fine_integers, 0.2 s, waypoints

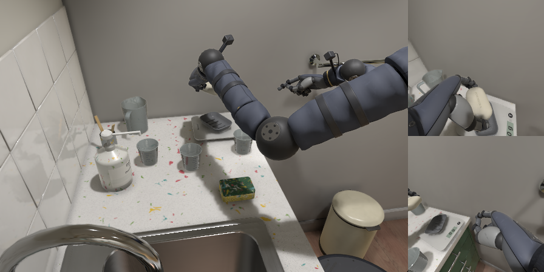R 499 -33 136, 32 63 -71, 89 -45 0, 0, tips 33 78 95, 29 110 121, 5 40 64, -10 38 59, -22 38 55. L 678 200 195, 4 -57 -82, -100 -7 0, 80, tips 15 -1 124, 23 -95 126, 7 -96 125, -10 -43 56, -22 -42 50. Camera 9 872 638, 60 -57 -57, -69 -72 -1
49899,-3328,13610,-22000,-13445,-9102,0,3277,7779,9473,2853,11012,12146,550,4025,6432,-970,3795,5861,-2190,3763,5461,67804,20006,19490,19469,-18102,6186,7965,1517,-110,12429,2344,-9543,12552,667,-9609,12516,-1034,-4286,5574,-2202,-4197,5048

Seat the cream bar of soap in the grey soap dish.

49889,-3311,13615,-21991,-13448,-9101,0,3276,7773,9470,2842,10953,12157,553,3982,6428,-974,3799,5854,-2170,3771,5456,68527,17686,15184,18286,-19083,5730,6474,1589,-2007,12466,2257,-8548,12652,672,-8587,12498,-1057,-4314,5568,-2147,-4154,5064
